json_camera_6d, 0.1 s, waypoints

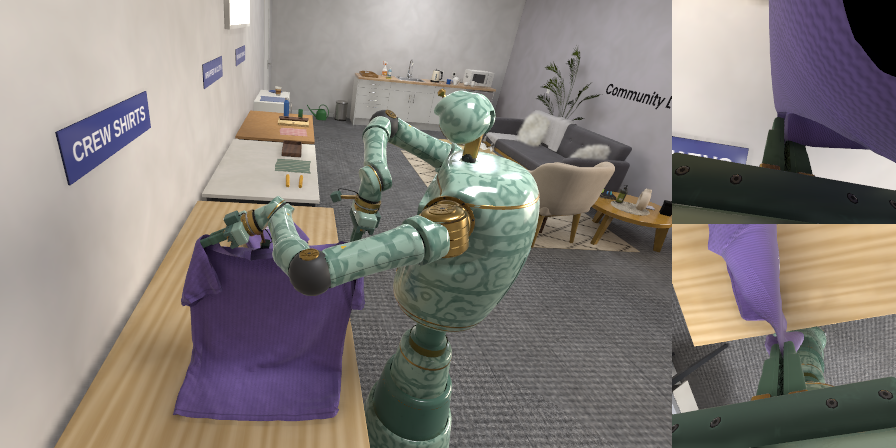R 47 64 1073, -26 87 43, -12 -47 88, 3. L -347 47 1027, -93 35 9, 8 45 -89, 3. Base. Camera 1781, 9 -88 -46
{"right": {"position": [0.047, 0.064, 1.073], "rotation": [-0.958, -0.172, -0.228, -0.124, -0.467, 0.875], "gripper": 0.003}, "left": {"position": [-0.347, 0.047, 1.027], "rotation": [0.356, 0.819, 0.449, 0.083, 0.451, -0.889], "gripper": 0.003}, "base": [0.000, 0.000, 0.000]}

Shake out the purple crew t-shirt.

{"right": {"position": [0.047, 0.064, 1.072], "rotation": [-0.959, -0.173, -0.225, -0.122, -0.465, 0.877], "gripper": 0.000}, "left": {"position": [-0.347, 0.047, 1.026], "rotation": [0.351, 0.816, 0.459, 0.090, 0.458, -0.884], "gripper": 0.001}, "base": [0.000, 0.001, 0.000]}
